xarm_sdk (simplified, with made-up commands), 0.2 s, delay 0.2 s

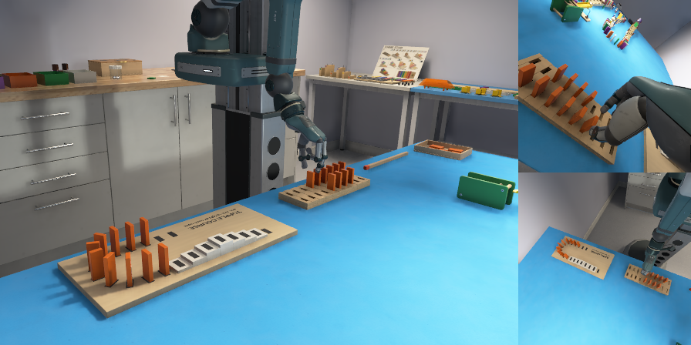R 55 420 79, 0 1 -100, 2 100 1, 17, tips 15 24 124, 15 70 125, 6 44 74. Base. Camera 956 1132 433, -67 -68 -31, -72 70 2
arm.set_servo_cartesian([55.3, 419.9, 78.6, 179.2, 0.0, 178.6])
arm.set_gripper_position(153)
arm.move_thumb(15.2, 24.4, 123.8)
arm.move_index(15.3, 69.9, 125.2)
arm.move_middle(6.1, 43.6, 74.1)
base.move(0.0, 0.0, 0.0)

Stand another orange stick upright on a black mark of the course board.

arm.set_servo_cartesian([54.7, 420.0, 60.0, 179.1, 0.2, 178.9])
arm.set_gripper_position(157)
arm.move_thumb(15.3, 24.4, 123.8)
arm.move_index(15.2, 69.6, 125.2)
arm.move_middle(6.5, 43.7, 74.0)
base.move(-0.1, 0.0, 0.0)
